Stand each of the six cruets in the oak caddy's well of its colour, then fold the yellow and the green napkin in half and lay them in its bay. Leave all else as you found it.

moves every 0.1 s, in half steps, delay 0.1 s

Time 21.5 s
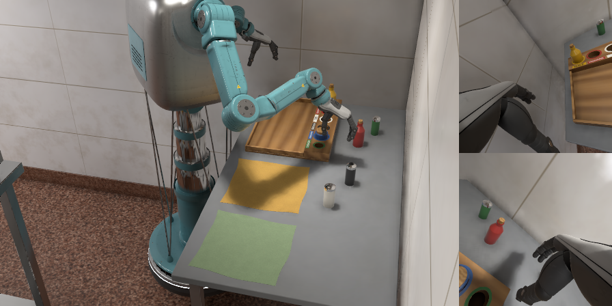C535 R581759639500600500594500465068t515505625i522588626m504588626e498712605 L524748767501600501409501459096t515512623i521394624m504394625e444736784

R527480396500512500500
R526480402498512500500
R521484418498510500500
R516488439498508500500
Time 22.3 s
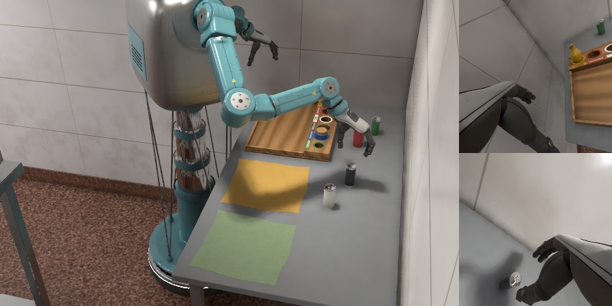C535 R588754615499600500590500456068t515505625i522588626m504588626e497706599 L524748767501600501409501459096t515512623i521394624m504394625e444736784

R500500500
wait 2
R500514500t500504500i500497500m501495500
R500530500e500504502
R500548500t500504500m500495500
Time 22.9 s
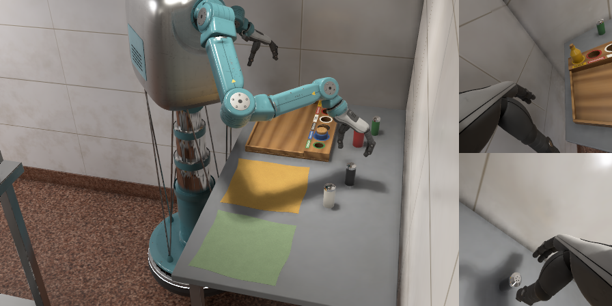C535 R588757615500600500590500456063t515507625i521586626m504585626e497706600 L524748767501600501409501459096t515512623i521394624m504394625e444737784

R500560500t500504500i500497500m500497500
R500566500t500504500i500497500
R500564500i500497500
R498552500i500499500m500498500
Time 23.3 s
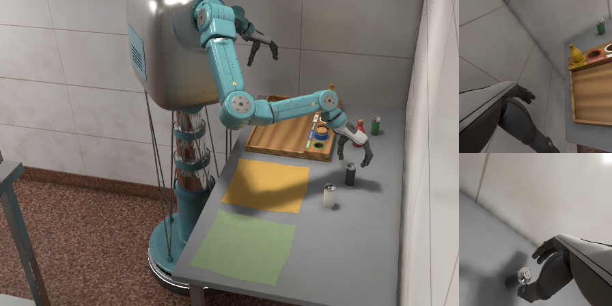C535 R588768615500600500590500456057t516511625i521583626m504582626e496711603 L524748767501600501409501459096t515512623i521394624m504394625e444737784

R498536502t500508499i500496499m500496499
R500518500t500501500i500499500m500499500
R500506500m500501500
Ri500501500m500502500
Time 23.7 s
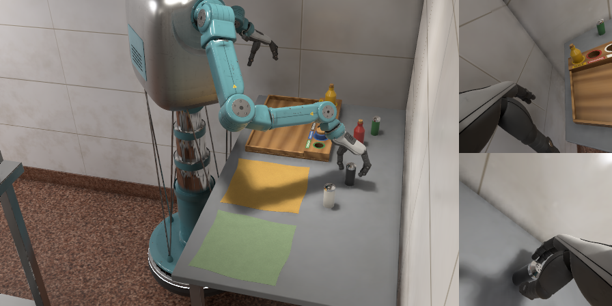C535 R587775615500600500590500456050t516515624i521581625m504580625e496713605 L524748767501600501409501459096t515512623i521394624m504394625e444737784

hold
R500500500
Rt500506500i500495500m500494500
Rt500511500i500489500m500488500
Rt500512500i500488500m500488500
Rt500511500i500488500m500488500
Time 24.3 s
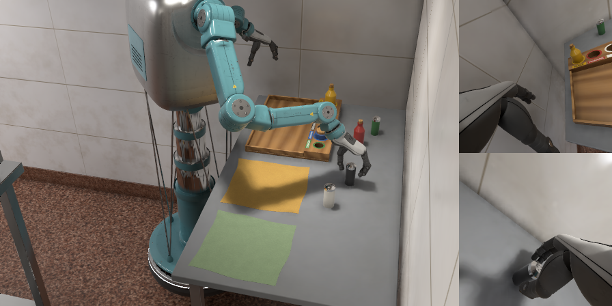C535 R587775615500600500590500456035t515522625i521572625m504571625e496713605 L524748767501600501409501459096t515512623i521394624m504394625e444737784

Rt500511500i500488500m500489500
Rt500506500i500495500m500495500
Rt500505498i499497499m500499499
Rt501516495i499492497m500497498
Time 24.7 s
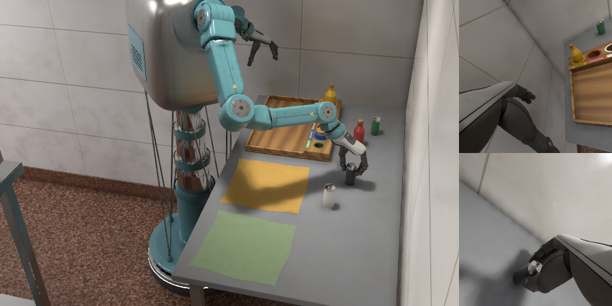C535 R588774615500600500590500456026t515525626i522566626m504565626e496713605 L524748767501600501409501459096t515512623i521394624m504394625e444737784

Rt502525491i499485494m500493496
Rt503526491i499483494m500492496
R500490502500498500500t503526491i499482494m501490496
R499472506500496500500
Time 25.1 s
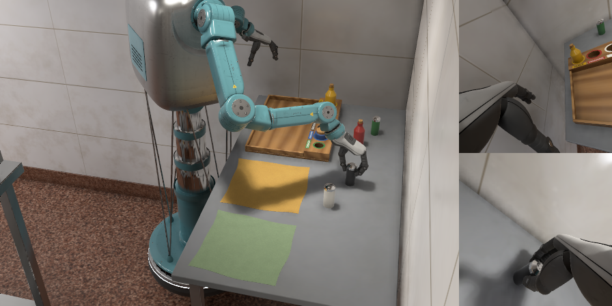C535 R587774615500600500590500456024t515527624i521566625m504566625e496713605 L524748767501600501409501459096t515512623i521394624m504394625e444737784

R497458523500492500500
R492450551500488500500t502526491m500490497
R488454576500486500500e507492496
R485466593500486500500e513502505
